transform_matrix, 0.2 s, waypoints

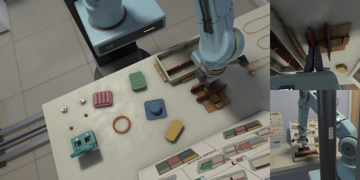R 521 182 809, 0 0 -100, 100 -1 0, 2. Base. Camera 749 -83 1419, -45 7 -89, 40 91 -13
matrix: 0.006 1.000 -0.001 0.521 1.000 -0.006 0.000 0.182 0.000 -0.001 -1.000 0.809; gripper: 0.002
base: 0.000 0.000 0.000

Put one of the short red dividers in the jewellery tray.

matrix: -0.029 1.000 -0.001 0.518 1.000 0.029 0.000 0.181 0.000 -0.001 -1.000 0.838; gripper: 0.000
